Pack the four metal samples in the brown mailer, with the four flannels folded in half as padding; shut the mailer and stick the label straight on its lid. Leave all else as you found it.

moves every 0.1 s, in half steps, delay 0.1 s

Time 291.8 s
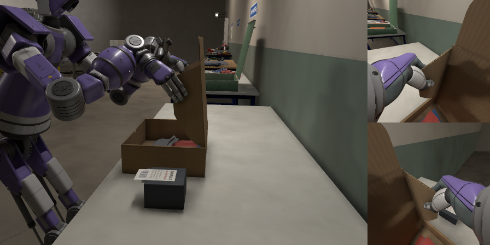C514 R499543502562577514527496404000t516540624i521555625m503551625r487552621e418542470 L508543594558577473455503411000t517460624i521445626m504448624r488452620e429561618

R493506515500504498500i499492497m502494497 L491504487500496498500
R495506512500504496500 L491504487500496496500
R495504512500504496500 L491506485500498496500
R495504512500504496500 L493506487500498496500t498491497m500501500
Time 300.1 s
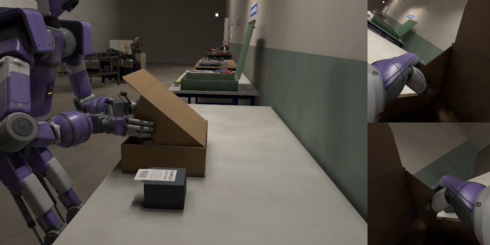C514 R473570506599514506510477403000t514538625i521553625m504550626r487552621e381566468 L482571595596514474471523407029t515475624i521430625m504432625r488432621e380578638

L490502505506502502500t500507500i500494500m500493500r500492500
L481502510510502505500t500512500i500488500m500488500r500488500e490490527
L471504516517504507500t500516500i500484500m500484500r500484500
L464504521521504508500t500518500i500483500m500482500r500484500
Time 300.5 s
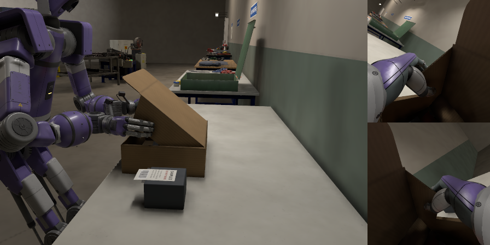C514 R473570506599514506510477403000t515538624i521553625m504550626r487552621e381566468 L479571597595518474469528409046t515483624i521422625m504423625r488422622e378577641

L462506521521504510500t500515500i500486500m500485500r500485500
L464504523523504510500
L472500524521506510500
L480496526521508510500m500499500
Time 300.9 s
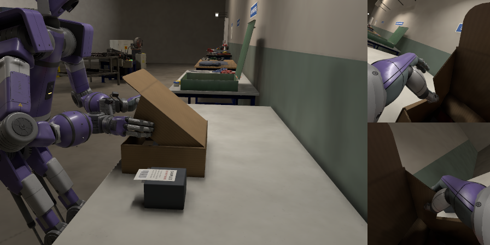C514 R473570506599514506510477403000t515538624i521553625m504550626r487552621e381566468 L471573602592529474464540416079t515500625i521406625m504406625r487406622e373572650

L494488529521508512500
L506482530519508515500e516460551
L518474531515510515500e526454554
L527468532515510515500e530450552
